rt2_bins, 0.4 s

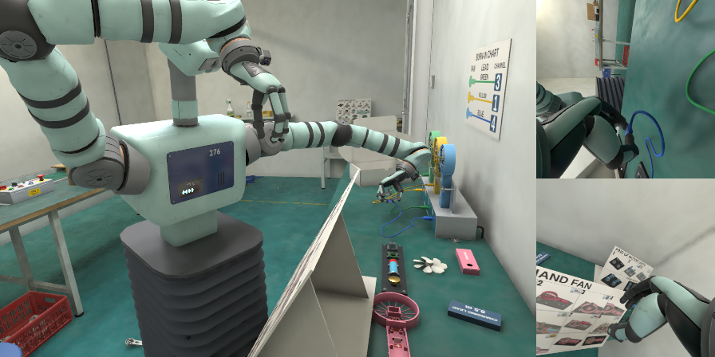R 431 -52 414, 0 0 -100, 99 -15 0, 35, tips 12 15 104, 18 63 106, 4 63 105. L 292 593 77, 34 -53 -77, 84 55 0, 3, tips 14 -28 91, 16 -48 92, 6 -38 53. Base. Camera 823 -398 485, -73 63 -27, 66 74 -7

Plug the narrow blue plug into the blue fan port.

0 128 128 128 128 128 128 143 128 128 128 128 128 128 128 128 128 156 143 134 134 132 217 254 128 128 128 128 128 128 128 128 128 128 128 128
